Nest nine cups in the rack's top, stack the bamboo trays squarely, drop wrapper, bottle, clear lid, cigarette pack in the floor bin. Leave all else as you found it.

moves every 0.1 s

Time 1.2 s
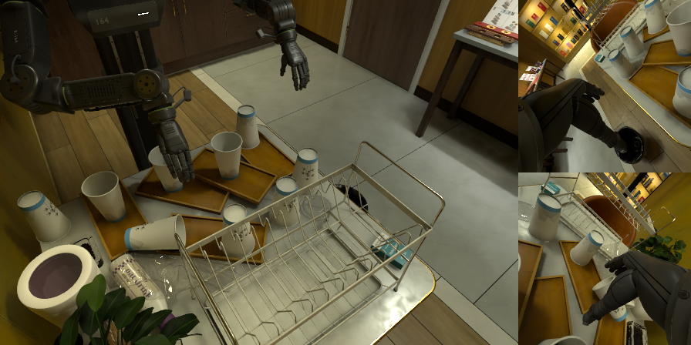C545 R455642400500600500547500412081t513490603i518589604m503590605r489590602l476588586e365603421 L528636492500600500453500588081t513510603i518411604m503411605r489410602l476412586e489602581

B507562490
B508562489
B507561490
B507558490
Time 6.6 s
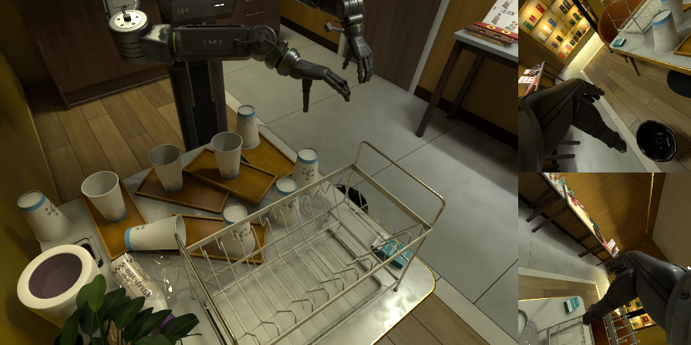C545 R540610419533589469592462490081t513490603i518589604m503590605r489590602l476588586e428578437 L579636502500600500459500591081t513510603i518411604m503411605r489410602l476412586e549602595

R488512513527512507500e504494500
R491508510520509506500e503497501
R494504507513506504500e503498501
R496502504e502497500
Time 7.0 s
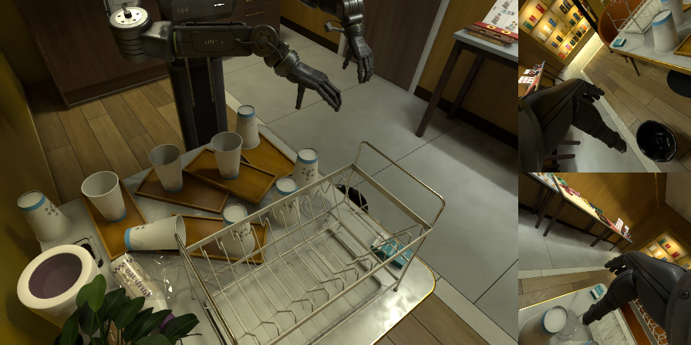C545 R536614423523597491592475470081t513490603i518589604m503590605r489590602l476588586e429577437 L579636502500600500459500591081t513510603i518411604m503411605r489410602l476412586e549602595

Re501499500
hold
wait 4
R498499501
R497498501
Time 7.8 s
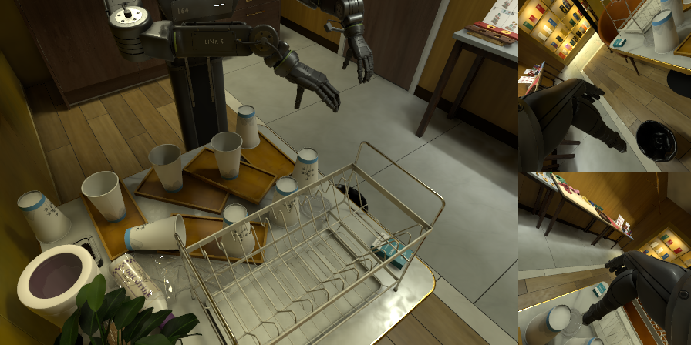C545 R536615423523597492592476468081t513490603i518589604m503590605r489590602l476588586e429576437 L579636502500600500459500591081t513510603i518411604m503411605r489410602l476412586e549602595

hold
hold
hold
hold
Rt500498499i500503498m500501499
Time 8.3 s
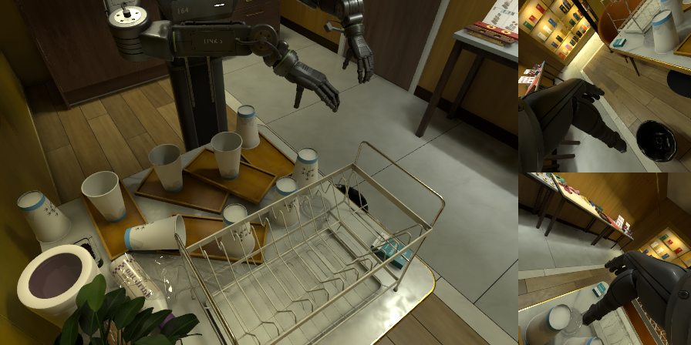C545 R536614423523597492592476468081t513489603i518589604m503590605r489590602l476588586e429576437 L579636502500600500459500591081t513510603i518411604m503411605r489410602l476412586e549602595

Rt500491496i500510495m500507497r500504498l500501499
Rt499485491i500517490m500514492r500510494l499506496
Rt498484489i500517488m500514491r500515490l499510492
Rt500488489i500511490m500514489r500515489l498516486
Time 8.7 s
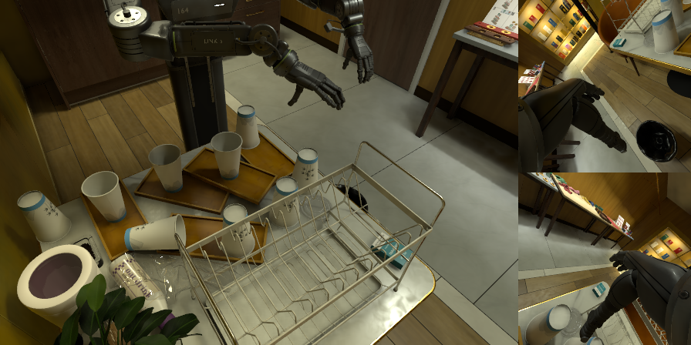C545 R536614423523597492592476468081t511473593i518607593m503604597r489602594l476594581e429576437 L579636502500600500459500591081t513510603i518411604m503411605r489410602l476412586e549602595

Rr500511492
Rt501497497i500502498r500506495
Rl499504496
R499501501t500502502i500498502m500497502r500497502l501497503
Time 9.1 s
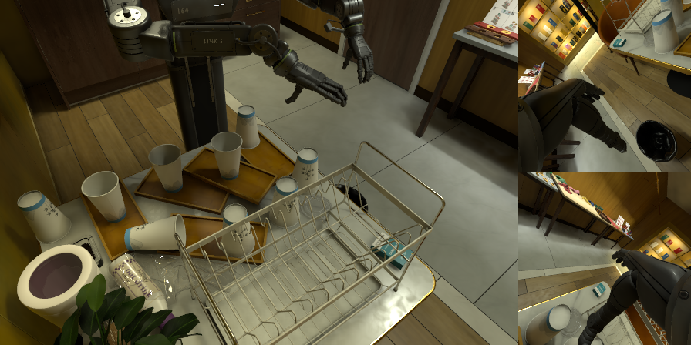C545 R536614423523597492592476468081t513469589i518610590m503611591r489611588l474604571e429576437 L579636502500600500459500591081t513510603i518411604m503411605r489410602l476412586e549602595

R499509501501500502500t500507507i500492507m500491507r500491507l502491509
R499521501502500505500t500511509i500488509m500488509r500488509l502491509
R500539501503500509500t500510507i500487509m500488509r500489508l501491508
R501554501504500512500t500507504i500488507m500489507r500490507l500495504
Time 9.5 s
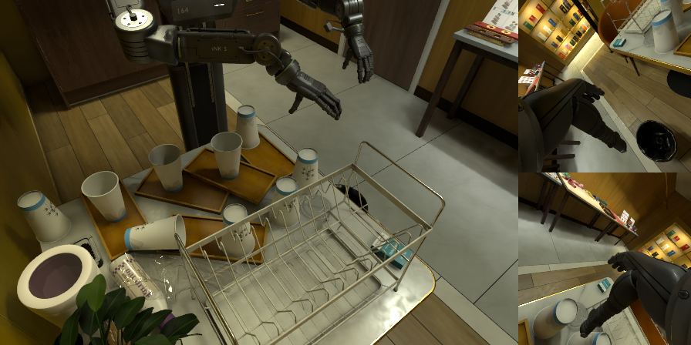C545 R536623424516599495593483468081t513480598i518597600m503597601r489598598l476593582e431578438 L579636502500600500459500591081t513510603i518411604m503411605r489410602l476412586e549602595

R501564500504500514500t500504502i500495503m500495503r500495503l500496503
R501565500504500514500t500505502i500496502m500496502r500496502
R499556501503500510500t500504502i500501500m500499500e526517520
R498543501502500506500t500506501i500493502m500495501e519514517
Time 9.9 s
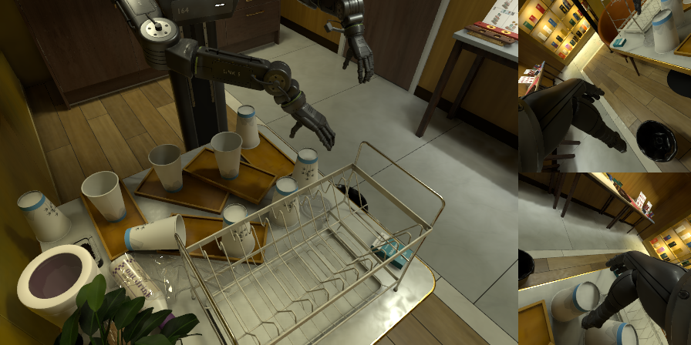C545 R536645424501600500595499468081t512486601i518593602m503592604r489592601l476590584e440586445 L579636502500600500459500591081t513510603i518411604m503411605r489410602l476412586e549602595

R498525501t500495498i500499501m500499501
R498512501t500502501m500501500
Rt500519504i500492502m500496500
Rt500501501i500500499m500501500
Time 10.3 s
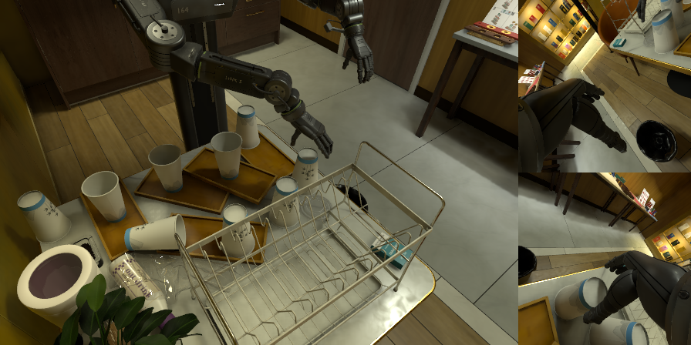C545 R536649424500600500595500468080t512495604i518586605m503589604r489592601l476590584e443588448 L579636502500600500459500591081t513510603i518411604m503411605r489410602l476412586e549602595

Rt500496500i500503499
hold
hold
hold
R498511500t500507502i500493502m500494501r500495501l500495503
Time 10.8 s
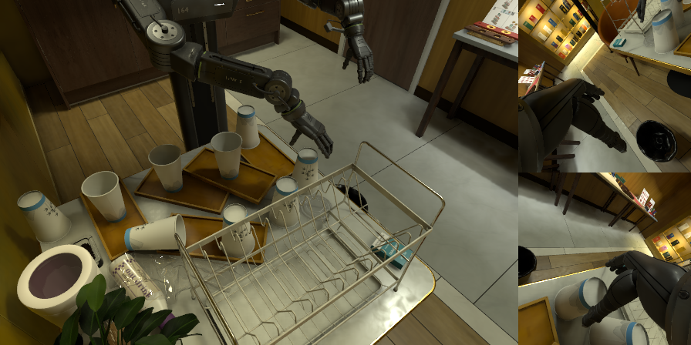C545 R536649424500600500595500468081t512487602i518592603m503592605r489592601l476590584e443588448 L579636502500600500459500591081t513510603i518411604m503411605r489410602l476412586e549602595

R499522500t500512502i500488502m500488501r500490501l500490505
R499529500i500489501m500488500r500490501l500491505
R499527501i500491500m500488500r500488500
R498519500t500505500m500495500r500495500l500497501
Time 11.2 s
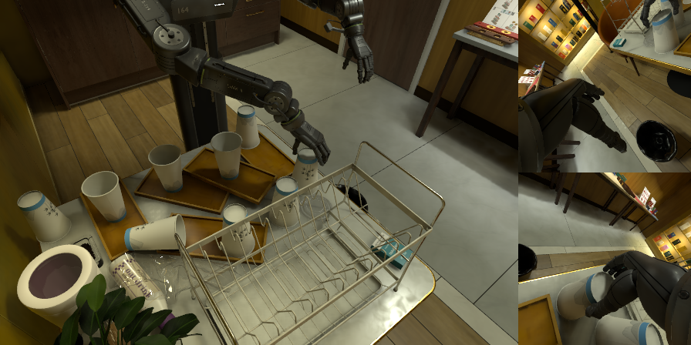C545 R536658423500600500595500468067t513499605i518578605m503578605r490580602l476581590e445592451 L579636502500600500459500591081t513510603i518411604m503411605r489410602l476412586e549602595

R498510501t500505500i500495500m500495500r500495500l501497501
Rt500504500m500497500r500496500l501497501
Rt500500501i500499500m500499500r500495500l500496501
Rt500505500i500498500r500494500l500493501
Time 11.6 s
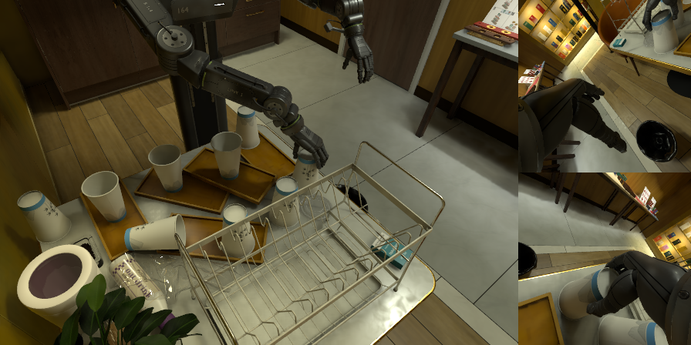C545 R536661423500600500595500468060t513502605i518574605m503574605r490574602l477576591e446594453 L579636502500600500459500591081t513510603i518411604m503411605r489410602l476412586e549602595

Rt500510500i500495500m500499500
Rt500513500i500494500m500497500
Rt500511500i500494500
R499491501t500511500i500492500m500495500r500498500l500499500
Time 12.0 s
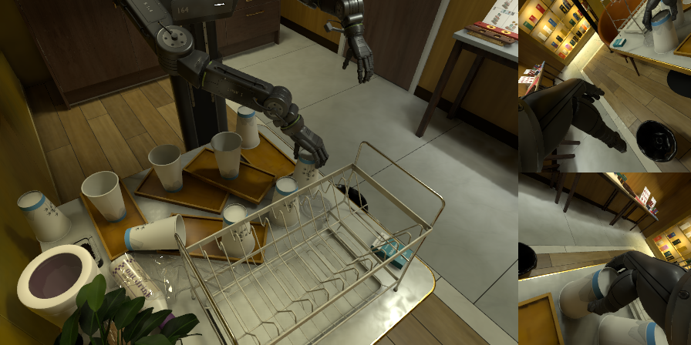C545 R536661423500600500595500468056t513505605i518573605m503574605r490570602l477571592e446594453 L579636502500600500459500591081t513510603i518411604m503411605r489410602l476412586e549602595

R499478501499498500500
R499460500499493500500t501511499r500498500l500499500
R498443500500485500500t501512499m500496499l500499500
R496431502501477500500e491468480
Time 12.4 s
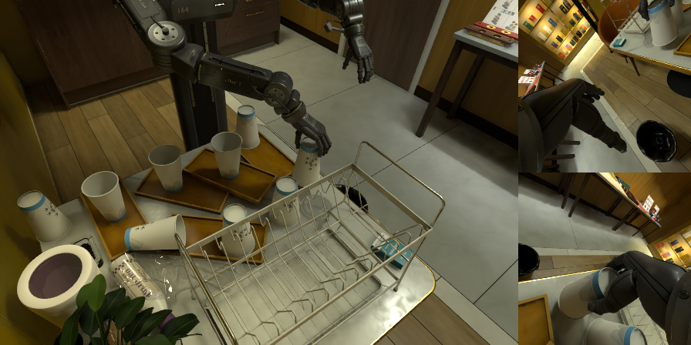C545 R536647423500600499597500478054t513506605i518572605m503573605r490568602l477569592e443589448 L579636502500600500459500591081t513510603i518411604m503411605r489410602l476412586e549602595

R494424506501471500500t500509500i499494500m500497500r500498500
R487427514500467500500t500506500i499496500
R475437528500463500500t500503500i500497500m500498500
R463454541501462500500t500502500i500498500m500499500
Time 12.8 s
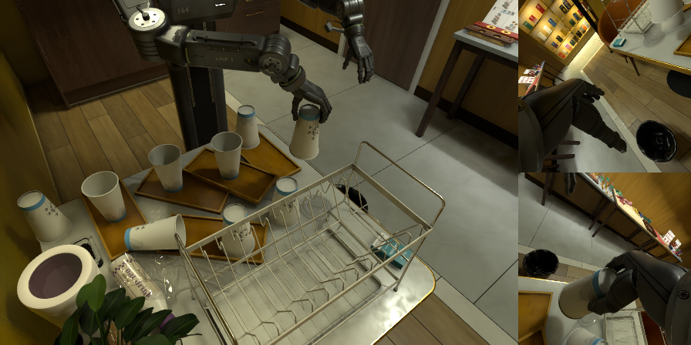C545 R531624429500600499599500516054t513506605i518572605m503573605r489567602l477569592e438579442 L579637502499600500459500591081t513510603i518411604m503411605r489410602l476412586e549602595

R453472551501464500500t500502500
R447487556501466500500t500501500i500499500e457506486
R445496559501468500500e460508489
R445499559501469501500e463507492
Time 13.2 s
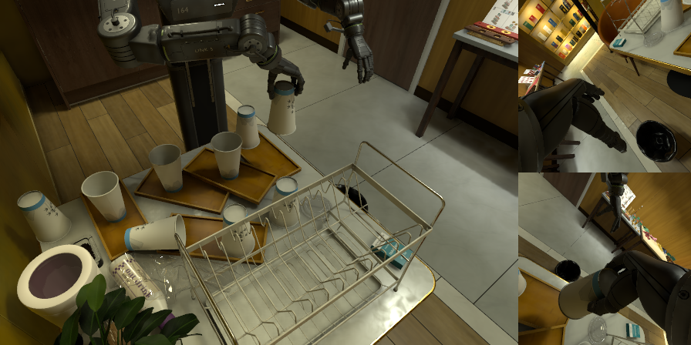C545 R514619447501600498585500553055t513505604i518572605m503572605r490567602l477569592e423579436 L579636502500600500459500591081t513510603i518411604m503411605r489410602l476412586e549602595

R445501560501469501500t499501500e469508495
R446501559501470501500m501500500e472508497
R446500559501470501500e476507498
R453502551501474501500t500501500m500500499e482505499
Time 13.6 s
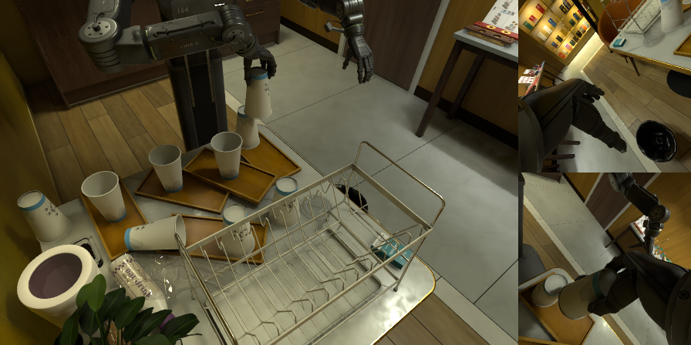C545 R496619467501600498562501579055t512504604i518572605m504573605r490567602l477569592e412582434 L579636502499600500459500591081t513510603i518411604m503411605r489410602l476412586e549602595

R463506540502480501500m499500500e488507501
R476507525502487501500t501503500
R487505514501493501500t501504500i500498500m500499500
Rt500505500i500497500m500498500r500499500l500499500
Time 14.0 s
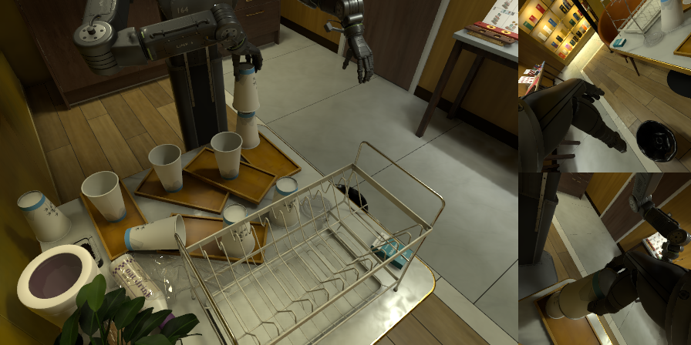C545 R489621475500600499549500587055t513505604i518572605m503573605r489567602l477569592e408584435 L579636502500600500459500591081t513510603i518411604m503411605r489410602l476412586e549602595

Rt500504500l500498500
R498500501t500503500r500498500
Ri500498500
Rt500502500r500499500
hold
R499502501i500499500
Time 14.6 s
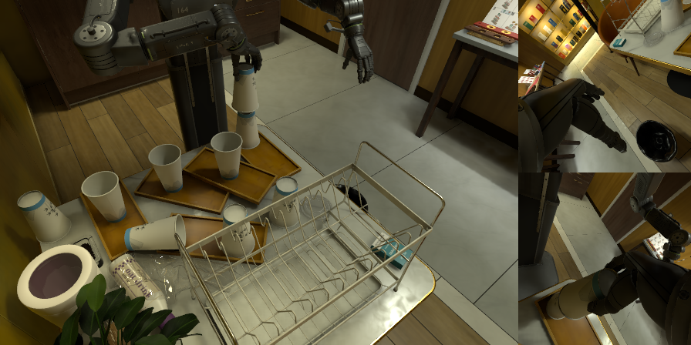C545 R488621476500600499549500587055t513505604i518571605m503572605r489566602l477567592e408584435 L579636502500600500459500591081t513510603i518411604m503411605r489410602l476412586e549602595

R498511500501499500500
R497523500502499500500
R497537499
R498547500
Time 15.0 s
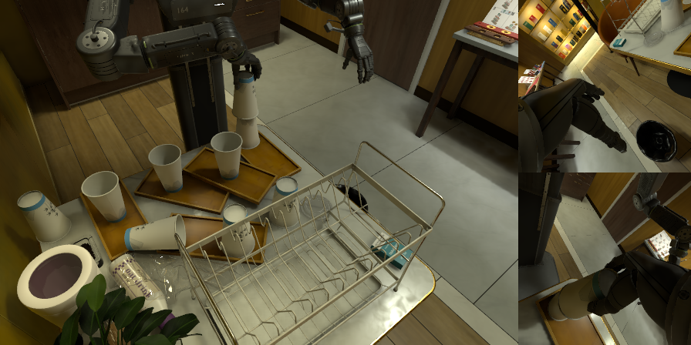C545 R488630475500600501548499588055t513505604i518571605m503572605r489566602l477567592e408588436 L579636502500600500459500591081t513510603i518411604m503411605r489410602l476412586e549602595

R498554500
R499554501
R498550501
R498543501e501517508
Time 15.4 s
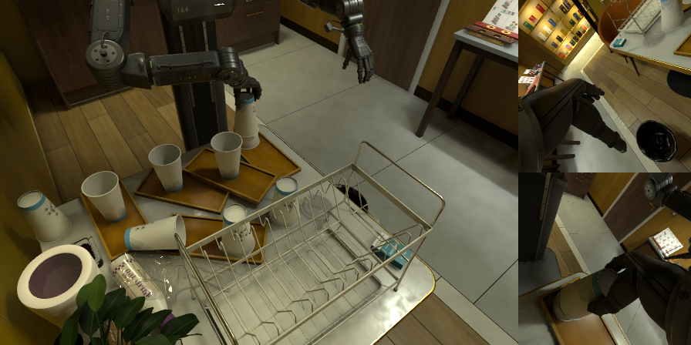C545 R488648476500600502548499588055t513505604i518571605m503572605r489566602l477567592e407597440 L579636502500600500459500591081t513510603i518411604m503411605r489410602l476412586e549602595

R498535501
R499527501
R499517501
hold
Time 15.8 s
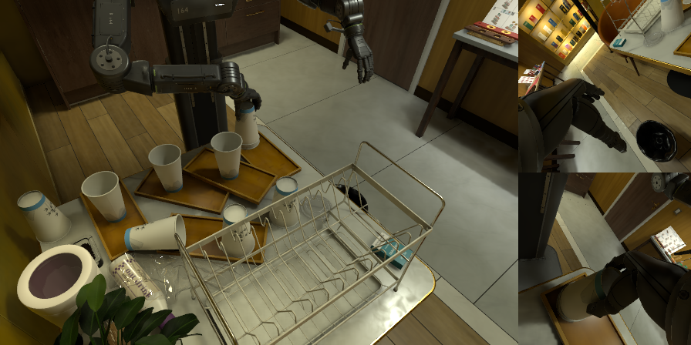C545 R488657476500600501548499588058t513502604i518572605m503573605r489567602l477567592e407601442 L579636502500600500459500591081t513510603i518411604m503411605r489410602l476412586e549602595

Rt499507501i499498500r500499500
Rt500511500i499496500
Rt500515500i499495500m500497500
Rt500517500i500493500m500496500
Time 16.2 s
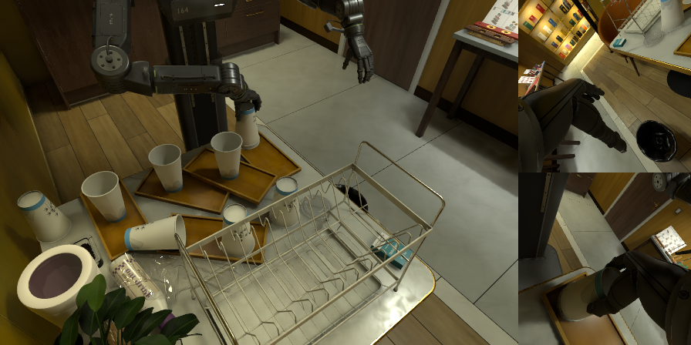C545 R488657476500600501548499588057t513503604i518572605m503573606r489568602l477567592e407601442 L579636502500600500459500591081t513510603i518411604m503411605r489410602l476412586e549602595

hold
R499499500t500508500i500496500m500497500r501499500
R499498500t500499500i499500500m500499500r500499500
Rt500498500i500501500m500501500r500501500l500501500
R499498500t500498500i500502500m500502500r500502500l500502500
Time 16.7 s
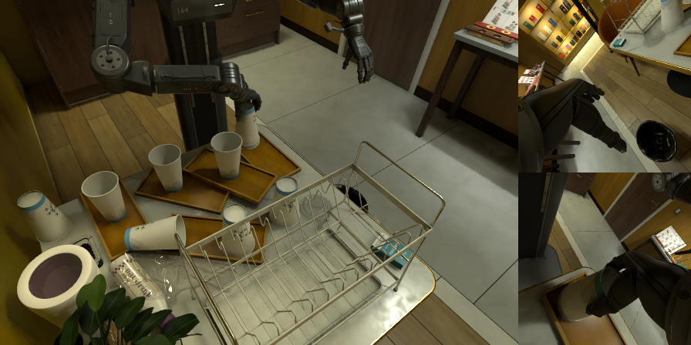C545 R488657476500600501548499588060t513501604i518573605m503574606r489569603l477568592e407601442 L579636502500600500459500591081t513510603i518411604m503411605r489410602l476412586e549602595

R499492500t500498500i500502500m500503500r500503500l500503500
R499482500t500498500i500503500m500503500r500503500l500504500
R502472491501505499500t500493500i500509500m500508500r500513500l500511498
R508467476502515499500t500489498i500513499m500513499r500517500l500516495
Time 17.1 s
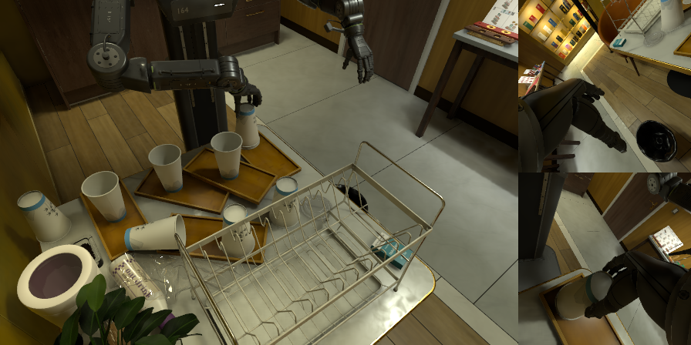C545 R489651474500600502551498586073t513495605i518581606m503581606r489579603l477577591e407599441 L579636502500600500459500591081t513510603i518411604m503411605r489410602l476412586e549602595

R515472458503526498500t500490498i500513498m501513499r501515498l501512495
R520482444503535497500i500508498r501510498l500508496
R523492435503540496500l499505497e490495498
R524497431503542495500m500501499e494496498
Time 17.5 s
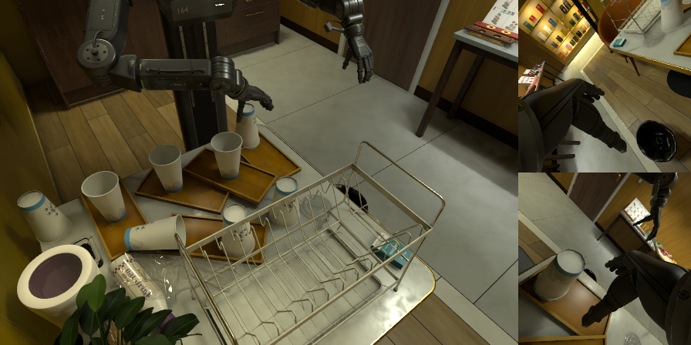C545 R496645455505600505581494559081t513487603i518590604m504592605r490592601l476588585e403596439 L579636502500600500459500591081t513510603i518411604m503411605r489410602l476412586e549602595

R525498430502543494500
R525498431502544494500l500502499
R525498431501544494500
R525498431500544494500
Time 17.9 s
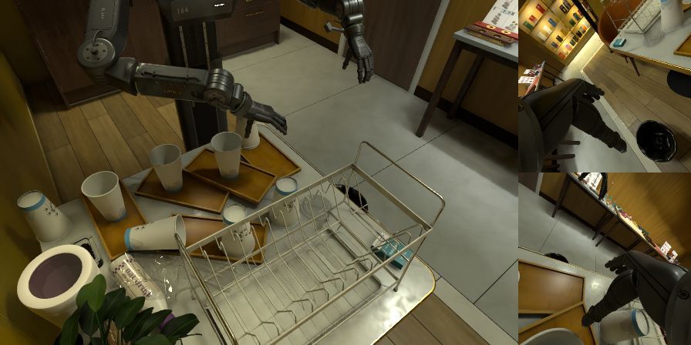C545 R505644431513599503599487511081t513487603i518590604m503592604r490592601l476589585e404595439 L579636502500600500459500591081t513510603i518411604m503411605r489410602l476412586e549602595

R525498432498543493500
R525498432497543493500
R525499433497543494500
R525500434496543494500
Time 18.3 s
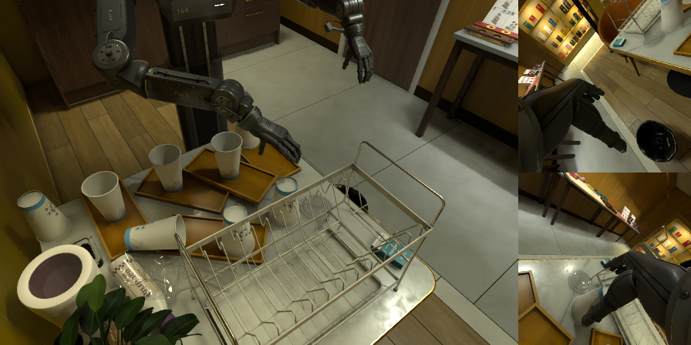C545 R515644407518598494591481463081t513487603i518590604m503592604r490592601l476590585e412597440 L579636502500600500459500591081t513510603i518411604m503411605r489410602l476412586e549602595

R521507445496536495500
R514517464497524497500
R506520482498513498500
R502514493498506499500
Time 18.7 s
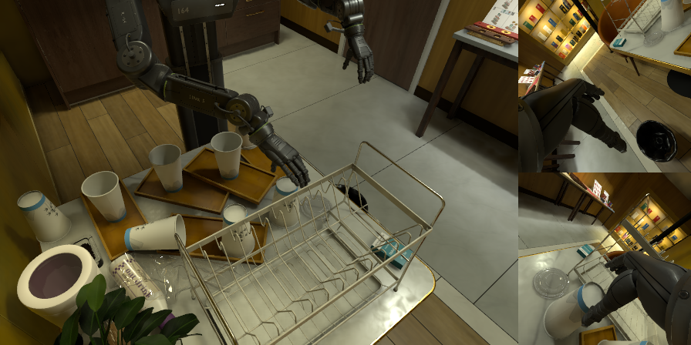C545 R520649395519597487576477440081t513487603i518590604m503592604r490592601l476590585e425599444 L579637502500600500459500591081t513510603i518411604m503411605r489410602l476412586e549602595

hold
R499502500
hold
hold
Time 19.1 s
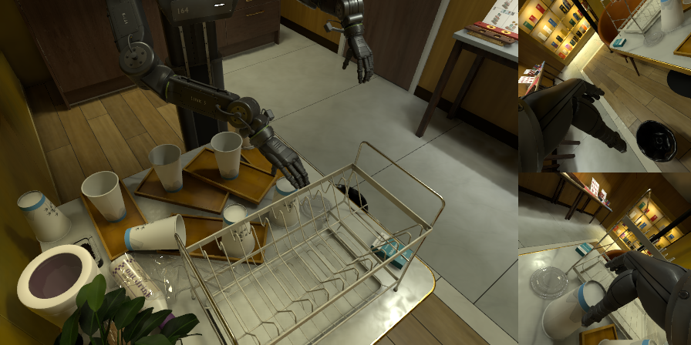C545 R520650394519597485576476439081t513487603i518590604m503592604r490592601l476590585e426600445 L579636502500600500459500591081t513510603i518411604m503411605r489410602l476412586e549602595

R499499501
hold
R499501501t500504501i500497501m500498501r500497501l500497502
R498510501t500510502i500491501m500492501r500492501l500493504
R498520501t500512502i500488501m500488501r500488501l500490505
R498527500t499507501i500489500m500489501r500488500l501491504
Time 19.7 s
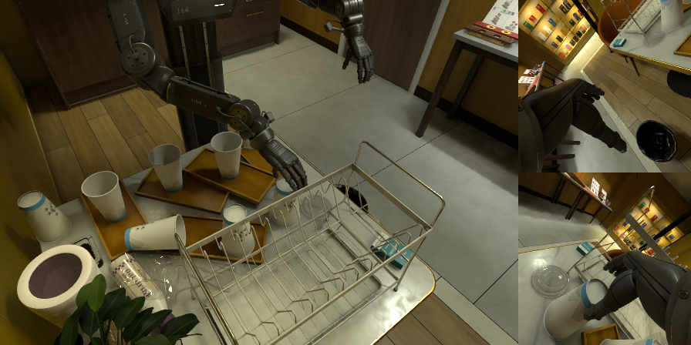C545 R520653394519597485576476439073t513496604i518580606m503584605r490584602l476583588e427601446 L579636502500600500459500591081t513510603i518411604m503411605r489410602l476412586e549602595

R497527500t499505500i500496500m500489500r500489500l501493503
R498519501t500504500i500496500m500495500r500495500l500495502
Rt500504500m500495500r500496500
Rt500504500
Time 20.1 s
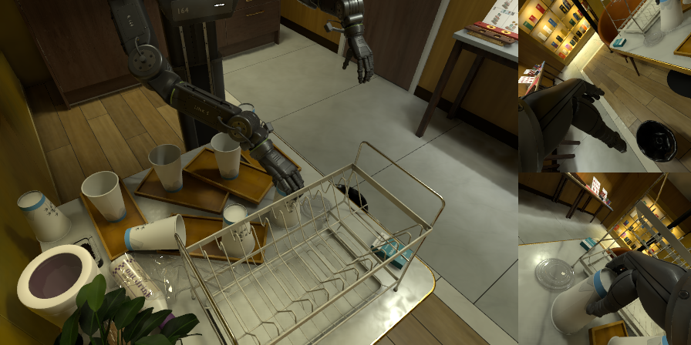C545 R520660394519597485576476439061t513502605i518574605m503575605r490574602l477575592e429603449 L579636502500600500459500591081t513510603i518411604m503411605r489410602l476412586e549602595

Ri500499500m500499500r500496500l500496500
Rt500508500i500497500m500498499
Rt500511500i500495500m500496499l500498500
hold
Rt500512500i500493500m500493500r500498500l500498500
R498493502500499500500t500512500e497495496
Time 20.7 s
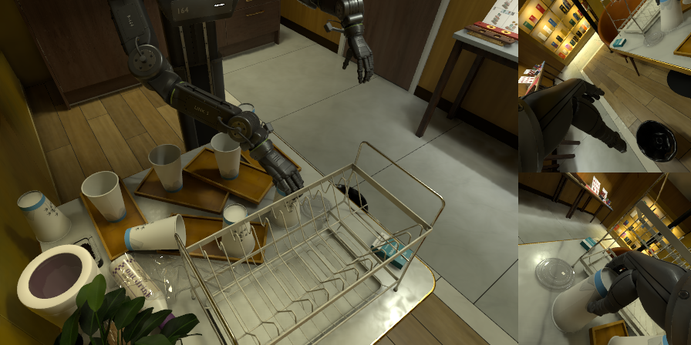C545 R520660394519597485576476439057t513504605i518572605m503574605r490571602l477570592e429603449 L579636502500600500459500591081t513510603i518411604m503411605r489410602l476412586e549602595

R497481505500498500500t500512500l500498500e489492491
R493469515499491500500r500498500
R486462532500480500500
R479461548500470500500
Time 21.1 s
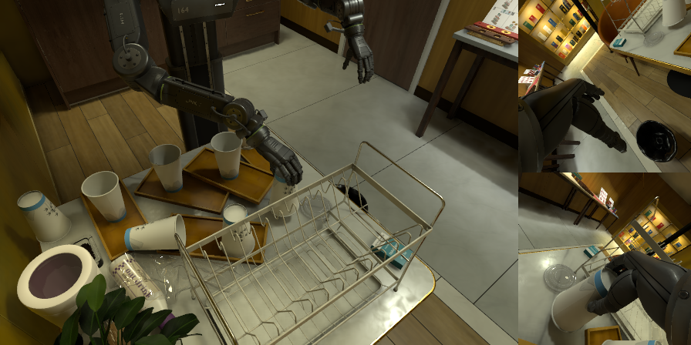C545 R517650401521597487583476450055t513505605i518571606m503573605r490570602l477569592e422601444 L579637502500600500459500591081t513510603i518411604m503411605r489410602l476412586e549602595

R475462558500465500500
R474463561501462500500
R474463563501461500500
R475462563501461500500r500498500l500499500
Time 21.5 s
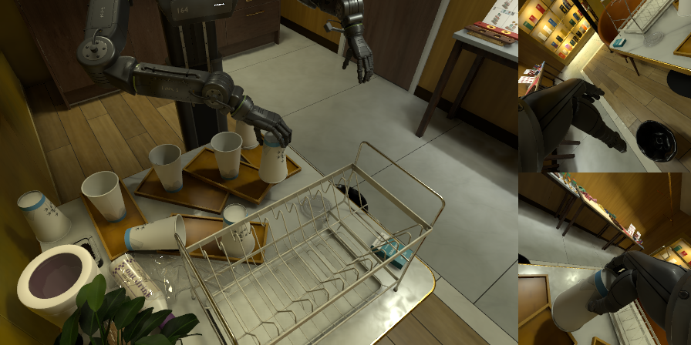C545 R509638421524597496596476490054t513506605i518571606m503572605r490569602l477569592e405594438 L579636502500600500459500591081t513510603i518411604m503411605r489410602l476412586e549602595

R475462563501461500500t500509500
R475462562501461501500t500507500i499497500m500496500
R475462562501460501500t500505500i499498500m500497500
R475461562501460500500t500504500i500499500m500498500e495488496
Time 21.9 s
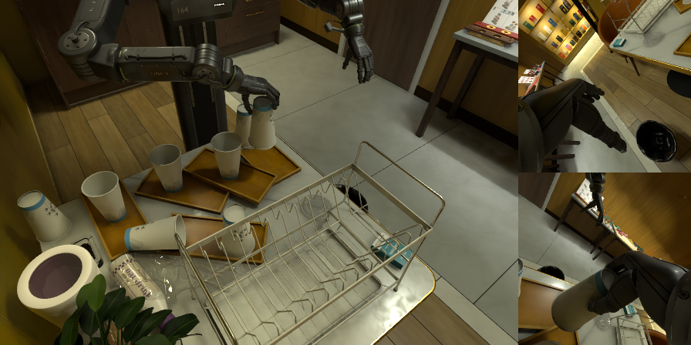C545 R501625442522597507591477533053t513505605i517570606m503572605r490569602l477568592e397588436 L579636502500600500459500591081t513510603i518411604m503411605r489410602l476412586e549602595

R476462563502460500500t499503500e500489496
R476462563502461500500t499502500i500499500
R476462562501461500500
R477472558501463500500t500503500
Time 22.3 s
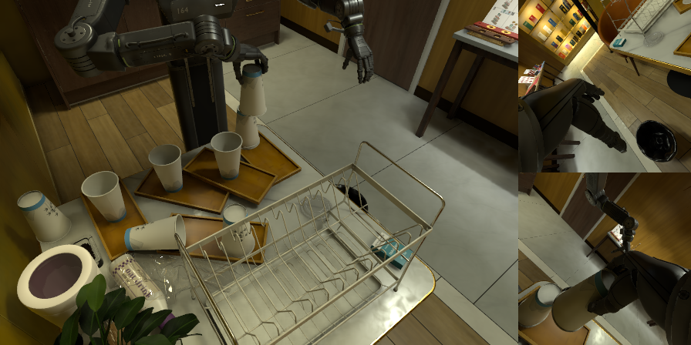C545 R493613464517597516568477570054t512505605i517570606m503572605r490568602l477568592e398585435 L579636502500600500459500591081t513510603i518411604m503411605r489410602l476412586e549602595

R480490551501468500500t500505500
R485509537501476500500
R491523522i500498500
R495523509t500504500i500499500e503510504
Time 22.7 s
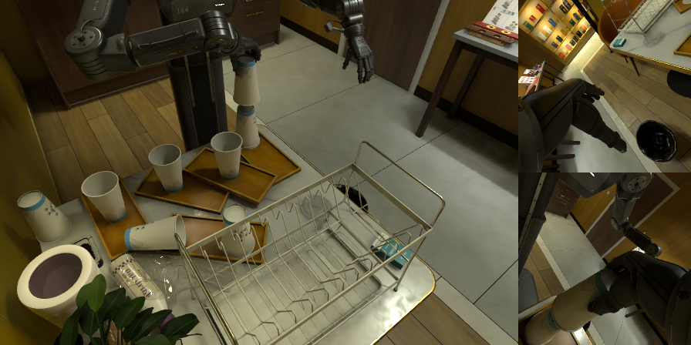C545 R489616476512597521548476585054t512505605i517570606m503572605r490568602l477568592e402587436 L579636502500600500459500591081t513510603i518411604m503411605r489410602l476412586e549602595

R498516503t500503500
Rt500502500
hold
Rt500502500i500500499
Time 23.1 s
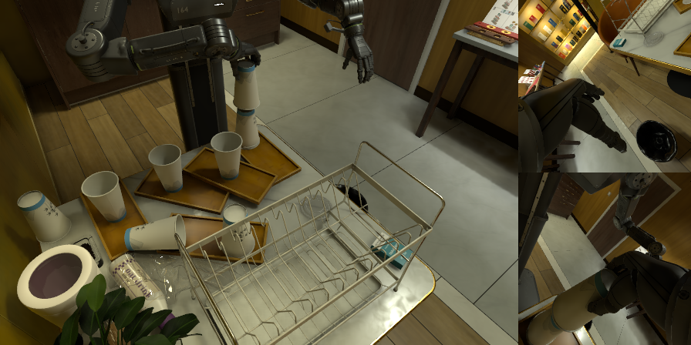C545 R489619476512597521547476585054t512505605i517570606m503572605r490568602l477568592e402589436 L579636502500600500459500591081t513510603i518411604m503411605r489410602l476412586e549602595

hold
Rt500502500
Ri500500501m500499500
R498502500
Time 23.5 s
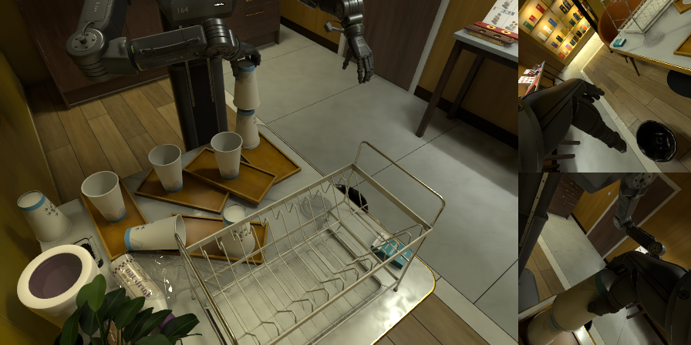C545 R489619476512597521547476585055t512504605i517571605m503572605r490568602l477568592e402589436 L579636502500600500459500591081t513510603i518411604m503411605r489410602l476412586e549602595

R498510501499499501500
R497521501
R497535501t500507500i500497500m501497500
R498547500499500500500t500509500
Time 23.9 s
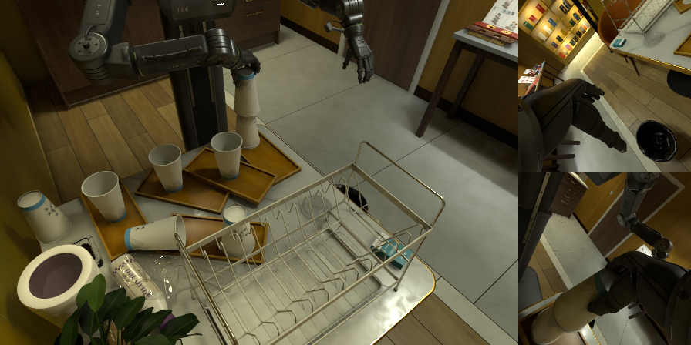C545 R488627476511597521547477585054t512505605i518570606m504572606r490568602l477568592e402591437 L579636502500600500459500591081t513510603i518411604m503411605r489410602l476412586e549602595

R498555500
R498557501t500506500l500499500e500523511
R498554501t499504500
R498548501t499503500i500499500
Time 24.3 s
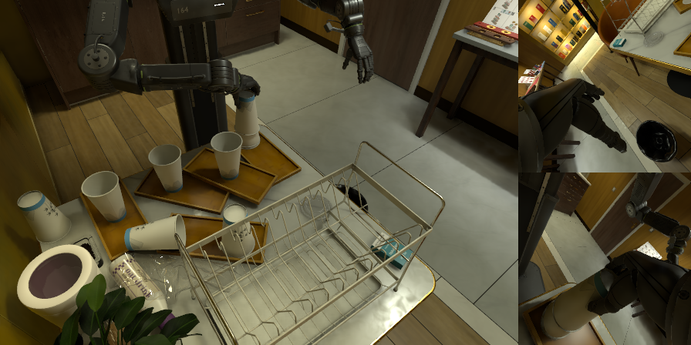C545 R488646476511597520547477585053t512505605i518570606m504572606r490568602l477567592e402600441 L579636502500600500459500591081t513510603i518411604m503411605r489410602l476412586e549602595

R498539501t500502500m500498500
R499530501i500500499m500498499
R499519500t500506500r500499500
Rt500512500i500497500m500495499r500499500
